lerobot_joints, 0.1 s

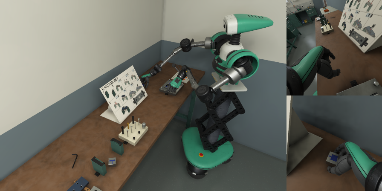R joints 81 29 -118 60 47 -22 104, 670 -179 866, 18 38 -91, 92 -38 3, 35, tips 15 13 124, 15 81 125, 6 43 74, -10 40 66, -21 39 60. L joints 54 19 -81 106 13 -111 140, 450 17 950, 35 -18 -92, -50 -87 -2, 25, tips 15 -19 124, 15 -75 125, 7 -43 74, -10 -40 66, -21 -39 60. Torso joints 352. Base. Camera 630 1294 1789, 2 -82 -57, -100 -3 0
{"right_j1.pos": 80.9, "right_j2.pos": 29.1, "right_j3.pos": -118.0, "right_j4.pos": 59.9, "right_j5.pos": 47.2, "right_j6.pos": -22.0, "right_j7.pos": 103.8, "right_grip.pos": 36, "right_thumb_x.pos": 15.1, "right_thumb_y.pos": 12.7, "right_thumb_z.pos": 124.3, "right_index_x.pos": 15.3, "right_index_y.pos": 81.1, "right_index_z.pos": 125.2, "right_middle_x.pos": 6.3, "right_middle_y.pos": 43.5, "right_middle_z.pos": 74.3, "right_ring_x.pos": -9.8, "right_ring_y.pos": 40.0, "right_ring_z.pos": 66.2, "right_little_x.pos": -21.3, "right_little_y.pos": 39.1, "right_little_z.pos": 59.7, "left_j1.pos": 54.5, "left_j2.pos": 19.4, "left_j3.pos": -80.6, "left_j4.pos": 106.4, "left_j5.pos": 12.8, "left_j6.pos": -111.4, "left_j7.pos": 139.9, "left_grip.pos": 26, "left_thumb_x.pos": 15.0, "left_thumb_y.pos": -19.1, "left_thumb_z.pos": 124.3, "left_index_x.pos": 15.2, "left_index_y.pos": -74.7, "left_index_z.pos": 125.2, "left_middle_x.pos": 6.6, "left_middle_y.pos": -43.1, "left_middle_z.pos": 74.1, "left_ring_x.pos": -9.9, "left_ring_y.pos": -40.1, "left_ring_z.pos": 65.7, "left_little_x.pos": -21.4, "left_little_y.pos": -38.8, "left_little_z.pos": 59.9, "t1.pos": 352.4, "forward.pos": 0.0, "left.pos": 0.0, "turn_left.pos": 0.0}

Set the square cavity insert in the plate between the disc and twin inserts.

{"right_j1.pos": 80.5, "right_j2.pos": 28.7, "right_j3.pos": -117.9, "right_j4.pos": 59.1, "right_j5.pos": 47.3, "right_j6.pos": -21.7, "right_j7.pos": 103.6, "right_grip.pos": 36, "right_thumb_x.pos": 15.1, "right_thumb_y.pos": 12.5, "right_thumb_z.pos": 124.3, "right_index_x.pos": 15.1, "right_index_y.pos": 80.6, "right_index_z.pos": 125.3, "right_middle_x.pos": 6.3, "right_middle_y.pos": 43.5, "right_middle_z.pos": 74.6, "right_ring_x.pos": -9.9, "right_ring_y.pos": 40.0, "right_ring_z.pos": 66.5, "right_little_x.pos": -20.9, "right_little_y.pos": 38.4, "right_little_z.pos": 59.6, "left_j1.pos": 54.5, "left_j2.pos": 19.4, "left_j3.pos": -80.6, "left_j4.pos": 106.3, "left_j5.pos": 12.8, "left_j6.pos": -111.3, "left_j7.pos": 139.8, "left_grip.pos": 26, "left_thumb_x.pos": 14.9, "left_thumb_y.pos": -19.2, "left_thumb_z.pos": 124.3, "left_index_x.pos": 15.2, "left_index_y.pos": -74.8, "left_index_z.pos": 125.2, "left_middle_x.pos": 6.6, "left_middle_y.pos": -43.1, "left_middle_z.pos": 74.2, "left_ring_x.pos": -9.9, "left_ring_y.pos": -40.2, "left_ring_z.pos": 65.8, "left_little_x.pos": -21.2, "left_little_y.pos": -38.7, "left_little_z.pos": 59.8, "t1.pos": 352.4, "forward.pos": 0.1, "left.pos": 0.1, "turn_left.pos": 0.0}
